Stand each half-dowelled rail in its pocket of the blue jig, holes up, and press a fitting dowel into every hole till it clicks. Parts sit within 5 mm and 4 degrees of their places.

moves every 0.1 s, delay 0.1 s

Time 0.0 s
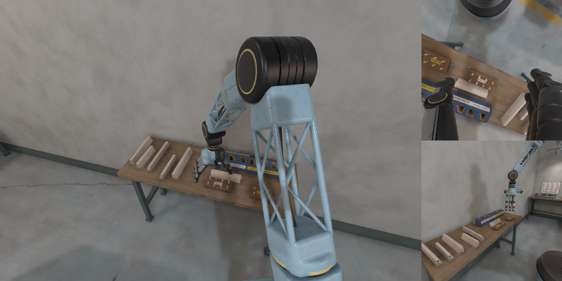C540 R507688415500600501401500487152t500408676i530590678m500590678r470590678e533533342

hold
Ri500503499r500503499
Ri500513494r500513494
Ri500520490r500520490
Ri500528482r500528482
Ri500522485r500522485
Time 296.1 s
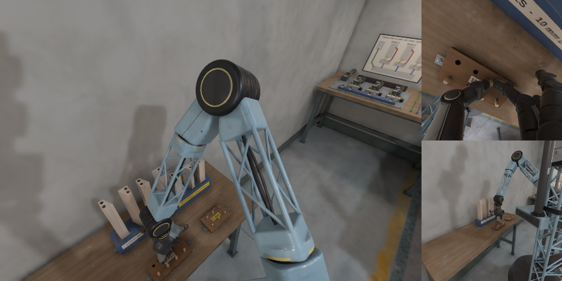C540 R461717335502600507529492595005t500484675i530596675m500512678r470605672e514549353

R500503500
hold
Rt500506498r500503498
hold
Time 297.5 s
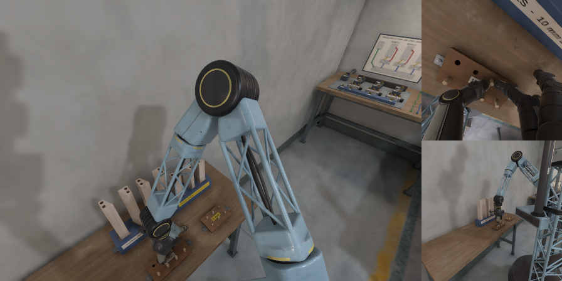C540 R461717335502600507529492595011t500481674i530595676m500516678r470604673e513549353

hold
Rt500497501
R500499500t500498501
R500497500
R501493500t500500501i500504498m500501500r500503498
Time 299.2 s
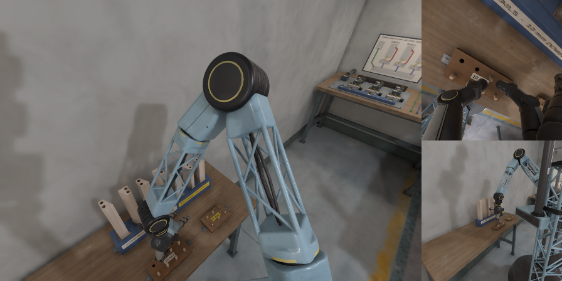C540 R460710335502600507529492595016t500479675i530624657m500519678r470625657e518544350

hold
Rr500502498
hold
R500504500
R501509500
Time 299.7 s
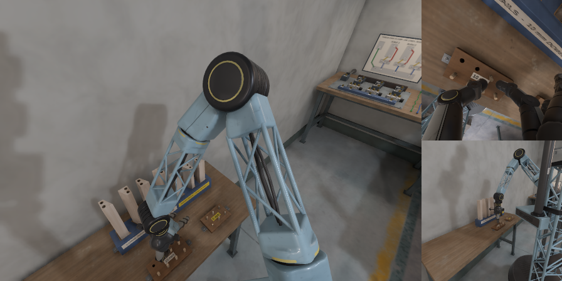C540 R460710335502600507529492595016t500479675i530624657m500519678r470623659e518544350

R501513500
R502513500
R501511500t500502500m500497500r500502498
R500507500t500504500m500496500
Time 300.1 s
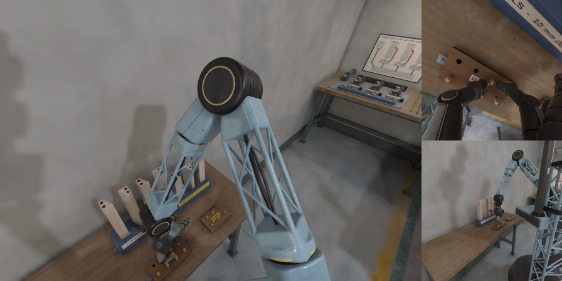C540 R461716335502600507529493595016t500479675i530624657m500518678r470623659e514548352

R500504500
R501501501500500500500t500504500m500496500
Rt500504500m500496500
Rm500496500
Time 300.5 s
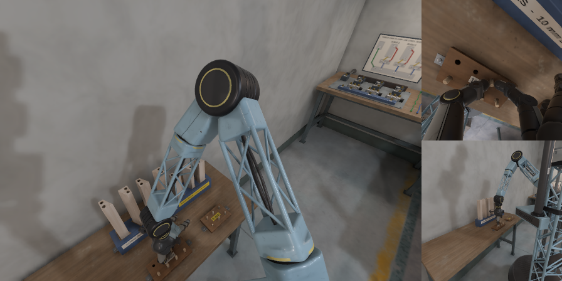C540 R461717335502600507529493595008t500483675i530624657m500514678r470622659e513549352

Rt500501500i500500501m500498499r500502498
Rt500501499i500497503m500496498r500499501
Rt500503499i500494505m500494498r500497502
R500499500i500493506r500497502
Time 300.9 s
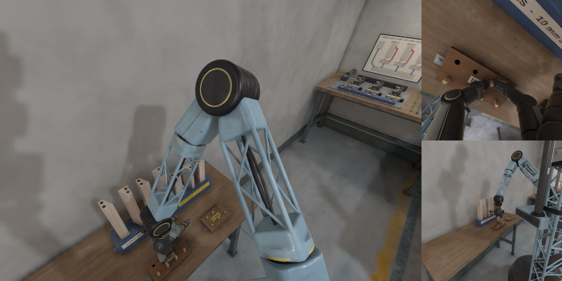C540 R461717335502600507529493595007t500484676i530623658m500514678r470621661e513549352

R500498500i500492506r500497502
R500494500i500493505m500496498r500494504e506498500
R500490500i500493505r500493505
R499481500
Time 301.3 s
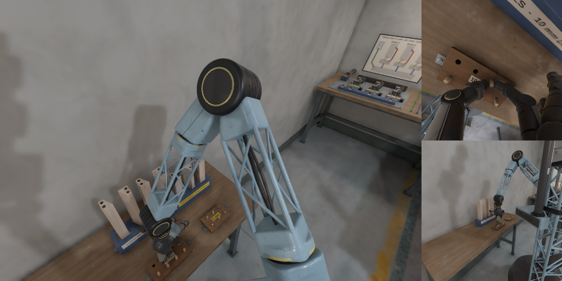C540 R461715335502600507529492595006t500484676i530614665m500513678r470616664e514548352

R497471499
R491458498500503500500e522476483
R482447497500506500500e524474480
R473439497499509500500e522474477
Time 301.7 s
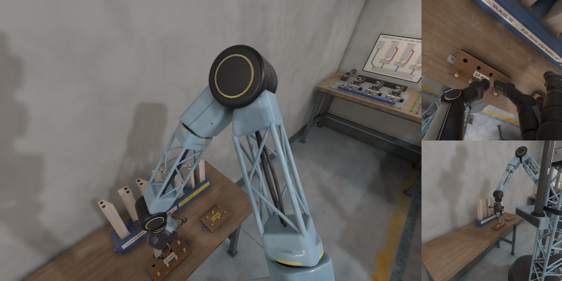C540 R459702335502600508532492595006t500484676i530611667m500514678r470611667e521541347

R468435496499510500500e518476475
R466433496499510500500e514478475
R466433496500510500500e510481476
R464434497500511500500e506485479
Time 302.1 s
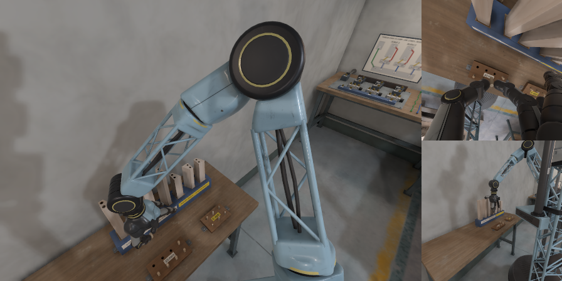C540 R444672333503600507546492588006t500484676i530611667m500514678r470611667e530528334

R463435499499510500500e501489482
R459438505499509500500e495495489
R455443513499507500500e487502499
R450453522499505499500e477511510
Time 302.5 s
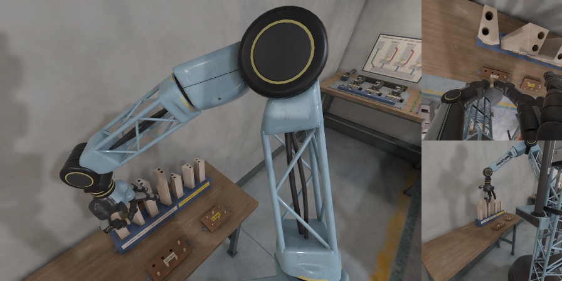C540 R431649334503600507556493582006t500484676i530611667m500514678r470611667e530524328

R446464530500503499500e468520519
R449476530500502499500e465524521
R458488526e469523518
R474498518e479516512
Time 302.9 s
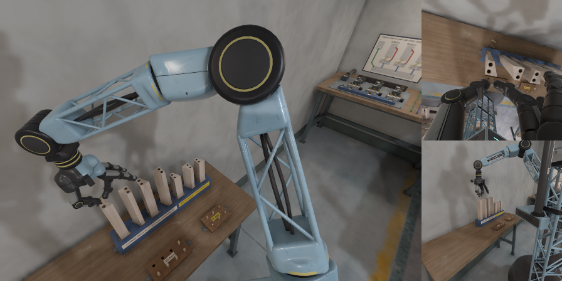C540 R409635345505600505560493580006t500484676i530611667m500514678r470611667e516533336

R490507508e490508507
R499510501
R502507499
R501503500
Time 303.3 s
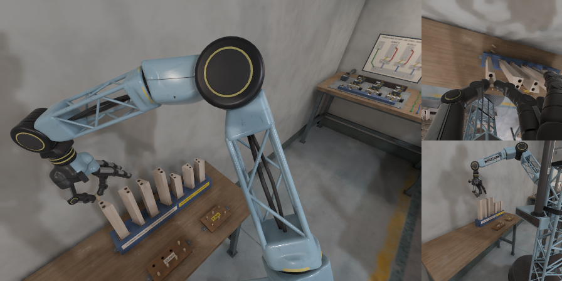C540 R406638347505600506559493580006t500484676i530611667m500514678r470611667e513536338

R501501500
R501501500
hold
hold
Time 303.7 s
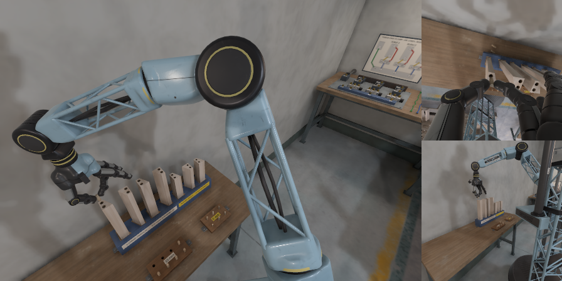C540 R407639347505600506559492580006t500484676i530611667m500514678r470611667e513535338

R500500500
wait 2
R500506501500501501500
R500512501499501502500
R501512500499500502500
R501507500
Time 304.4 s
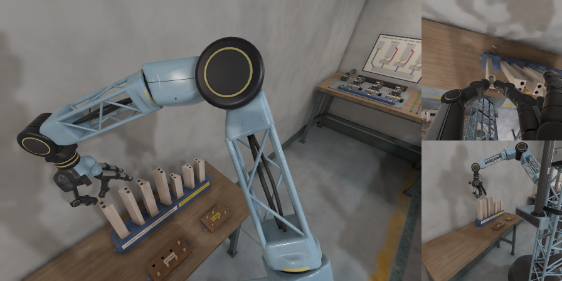C540 R407642347503600505560494580006t500484676i530611667m500514678r470611667e514536338

R501503499
R501503499
hold
hold
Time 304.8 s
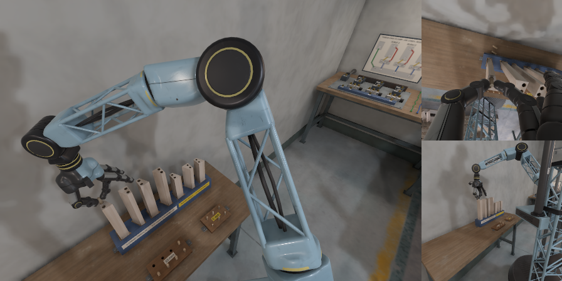C540 R407643347502600505560494580006t500484676i530611667m500513677r470611667e514536339

R500500500
hold
Rt500504499i500499500m500495499r500499501
R500501500t500507497i500495503m500490497r500495503
R500502500t500508497i500492505m500489496r500492505
Ri500492505r500492505
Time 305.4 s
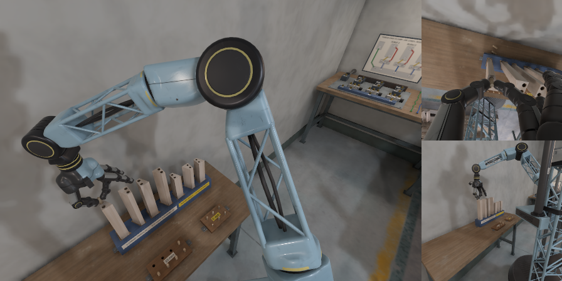C540 R407644347502600505560494580005t500485675i530609669m500513678r470609669e514536339

Rt500509497i500492505m500486495r500492505
Rt500510496i500493504m500484493r500493504
Rt500512495i500494503m500481492
Rt500514494m500478490
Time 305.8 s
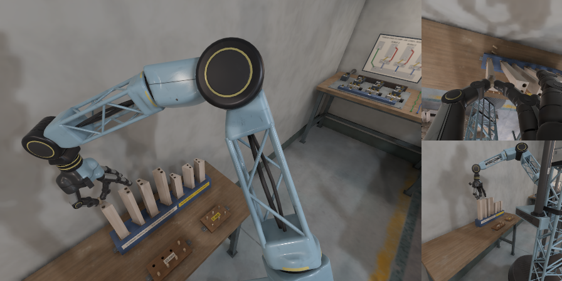C540 R407644347502600505560494580004t500486675i530599674m500513678r470600674e514536339

R500502500t500516493i500497501m500475488r500498501
Ri500498501r500498501
hold
hold
R500502500
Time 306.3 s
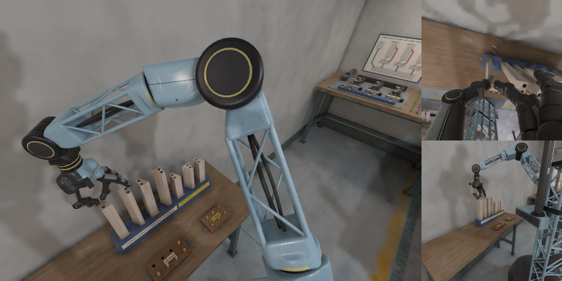C540 R407644347502600505560494580003t500486675i530595676m500512677r470597676e513536339

R500503500
hold
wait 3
R501503500
hold
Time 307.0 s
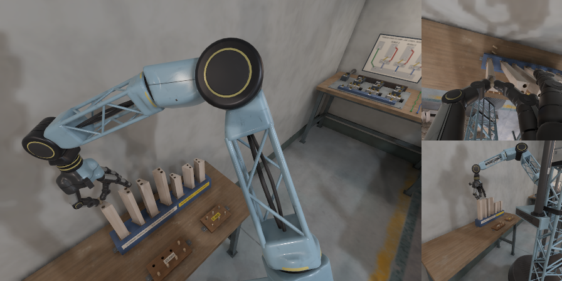C540 R406644347502600505560494580003t500486675i530595676m500512677r470597676e513536339

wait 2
Rt500508497m500487495
R500501500t500501500m500499500
Rt500499500m500501500
hold
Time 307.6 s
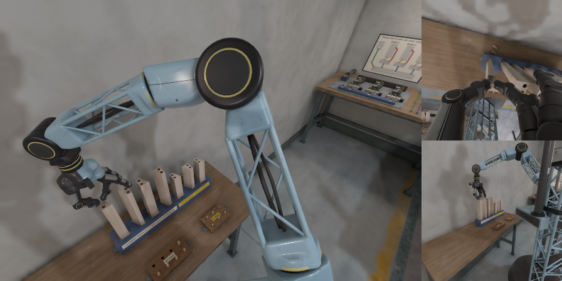C540 R407644347502600505560494580005t500486675i530595676m500514678r470597676e513536339

Rt500499499m500500499
Rt500498500
Rt500497500m500502500
Rt500498500m500501500
R500498501500500499500t500497500m500503500
